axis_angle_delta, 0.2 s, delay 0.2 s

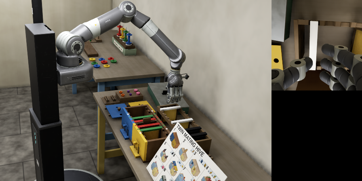R 650 -172 195, -1 -1 -100, -17 -99 1, 14, tips 0 -20 176, 30 18 178, 0 17 178, -30 18 178. Base. Camera -470 -1529 1083, 48 76 -44, 86 -50 6

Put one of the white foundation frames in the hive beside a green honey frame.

position: 2.1 0.3 -2.8; rotation: 0.12 -0.99 0.03 0.6; gripper: 1.4; thumb: 0.0 -0.1 0.0; index: 0.0 0.0 0.0; middle: 0.0 0.0 0.0; ring: 0.0 0.1 0.0
base: 0.0 0.0 0.0
